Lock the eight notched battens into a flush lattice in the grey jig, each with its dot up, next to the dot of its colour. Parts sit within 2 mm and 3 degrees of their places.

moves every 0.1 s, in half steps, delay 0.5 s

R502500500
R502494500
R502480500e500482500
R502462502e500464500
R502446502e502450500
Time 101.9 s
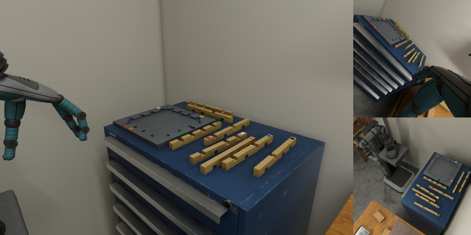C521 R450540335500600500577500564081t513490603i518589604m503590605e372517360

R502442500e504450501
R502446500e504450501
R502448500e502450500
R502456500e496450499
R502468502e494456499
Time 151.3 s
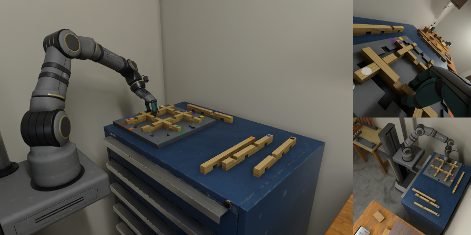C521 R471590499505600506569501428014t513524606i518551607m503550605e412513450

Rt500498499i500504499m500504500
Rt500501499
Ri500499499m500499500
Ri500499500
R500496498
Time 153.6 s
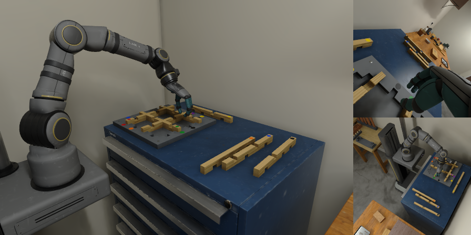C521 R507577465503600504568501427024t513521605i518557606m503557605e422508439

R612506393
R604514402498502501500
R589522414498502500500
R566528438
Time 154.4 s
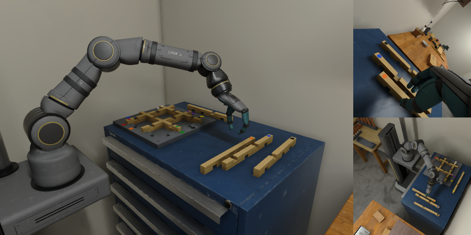C521 R546579426500600501567501425024t513521605i518557606m503557605e448519435

R500500500
hold
hold
hold
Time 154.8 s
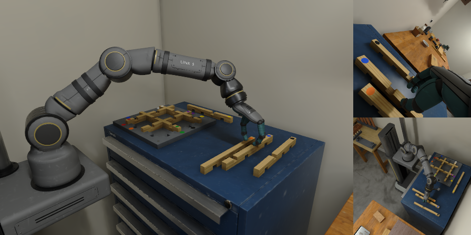C521 R554584419500600500567500425024t513521605i518557606m503557605e456527432

hold
R498498501
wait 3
R500512502
R500522502
R500528502
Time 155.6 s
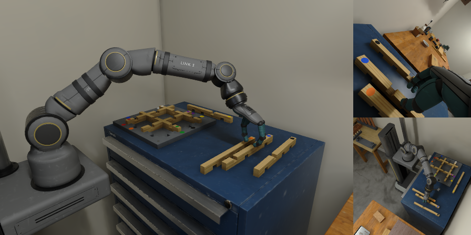C521 R554584419500600500567500425024t513521605i518557606m503557605e457527432

R502524499
R503520497
R506518493
R508518494
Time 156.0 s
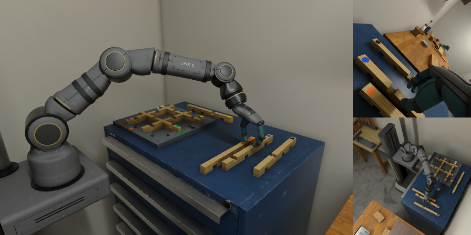C521 R554586420500600500567500425024t513521605i518557606m503557605e457527432

R508516492
hold
hold
hold
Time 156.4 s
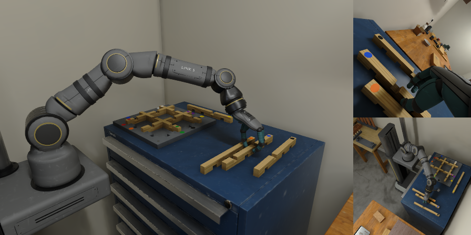C521 R554590419500600500567500425024t513521605i518557606m503557605e457528433

R500500500
hold
Rt501506500i500494500m500494500
Rt501510500i500491500m500492500
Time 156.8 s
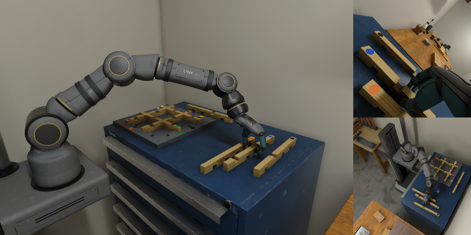C521 R555592418500600500567500425024t513521605i518557606m503557605e459530432

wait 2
Rt500509498i500493498m501495499
Rt500513497i499491497m501493498
Rt501517496i499492498m501491498
Rt501520494m500490497
Rt501523492m500489496
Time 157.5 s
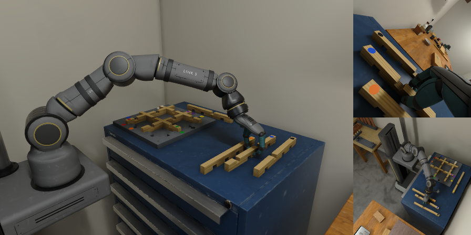C521 R555592418500600500567500425013t513526605i518552606m503552606e459530432

Rm500488494
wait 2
R500476498
R498452501500498500500
R481430512500490500500
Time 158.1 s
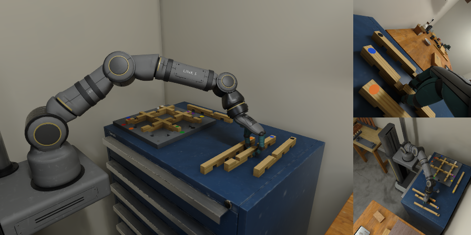C521 R555592418500600500567500425011t513527606i518551607m504550607e459530432

R458428527500478500500
R426444544500462500500
R401466560500448500500
R384486571500440502500
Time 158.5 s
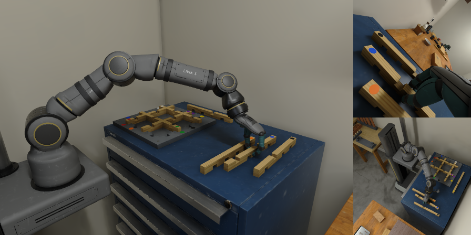C521 R555590418500600500567500425010t514528606i517551607m503550606e458529432

R379496574500438502500
R380500572500436502500
R380502572500436502500
R382502572500436502500
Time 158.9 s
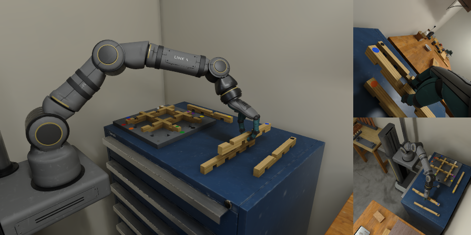C521 R549580422500600500575500434010t514528606i517552607m503550606e450519432

R382500572500438502500
R381500574500438502500
R382500572500436502500
R382500572501436502500
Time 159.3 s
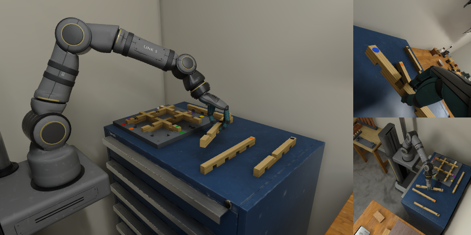C521 R528578435500600500594500467010t514528606i517552607m503550606e430505425

R382502572501436502500
R386504571501440502500
R393506567500444502500
R408510556500452502500
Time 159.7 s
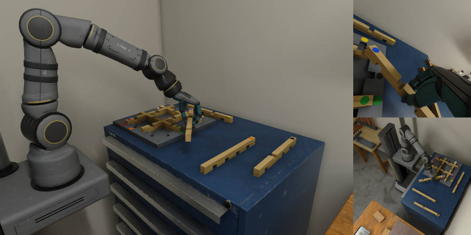C521 R506578448500600500600500506010t514528606i517552607m503550606e415499413

R427514546500460502500
R451516531500472502500
R473516518500484502500
R490512508
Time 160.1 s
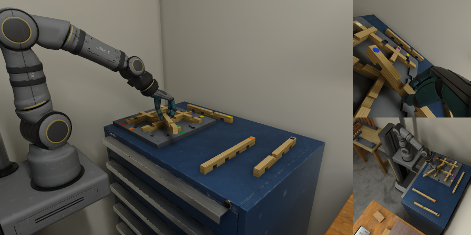C521 R485578461500600500590500544010t514528606i517552607m503550606e407499402

hold
hold
hold
hold
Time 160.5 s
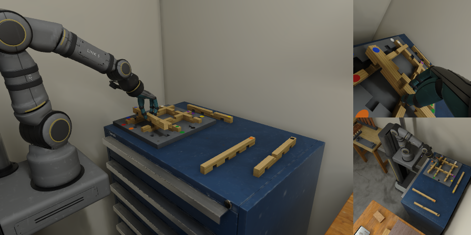C521 R470581470500600500575500566010t514528606i517552607m503550606e406500397

hold
hold
R504500501
hold
hold
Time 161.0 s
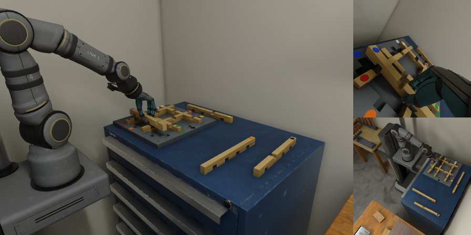C521 R468582471500600500573501568010t514528606i517552607m503550606e406500398

hold
R500498500500490498500
R500498500499480496500
R500498500
hold
R500498500500498500500
hold
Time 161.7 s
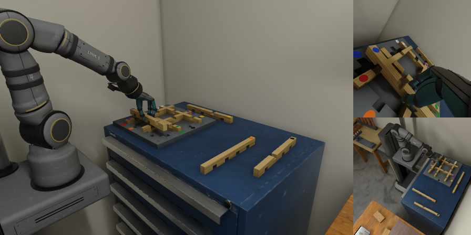C521 R469582471500600500573501568010t514528606i517552607m503550606e406500398

hold
R502508499
R504514499
R504520499
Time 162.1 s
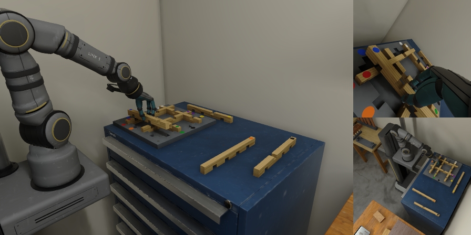C521 R469582471502600499567499574010t514528606i517552607m503550606e407500396

R502520499
R500516498
R500510498
R502504500
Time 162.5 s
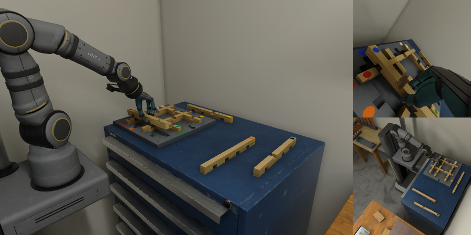C521 R468582471502600499567499574010t514528606i517552607m503550606e407500396

hold
R503502503
hold
R502502500
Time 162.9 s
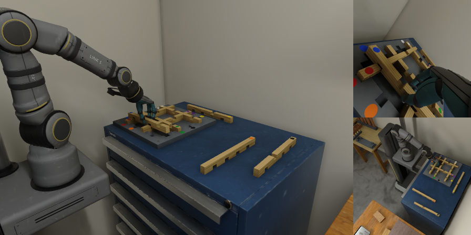C521 R469586470502600499567499574010t514528606i517552607m503550606e408500398

R500502498
R500504498501498502500
R500506498503500503500
R500506498505500503500
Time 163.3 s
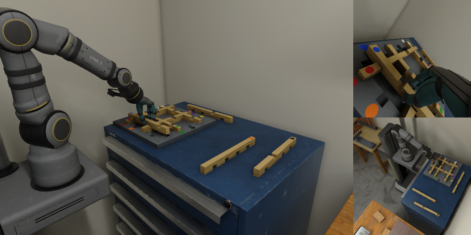C521 R469587471502600499567499574010t514528606i517552607m503550606e409500399

R499504498503500503500
R501502502
R505502503501500502500
R503502503
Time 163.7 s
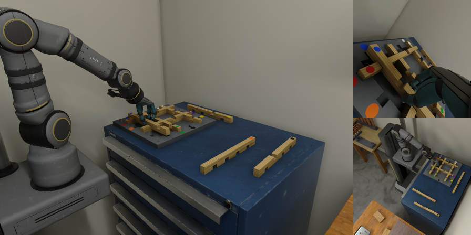C521 R469587470501600500567499575010t514528606i517552607m503550606e409500399

R500504498
R500508498
R502510499
R502508499
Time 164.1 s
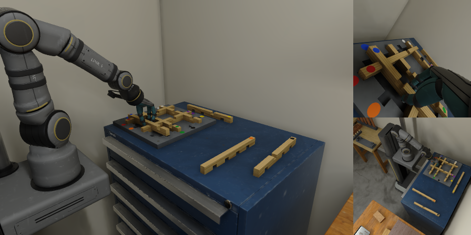C521 R468588470499600502566499575010t514528606i517552607m503550606e410500398

hold
hold
R502500500
hold
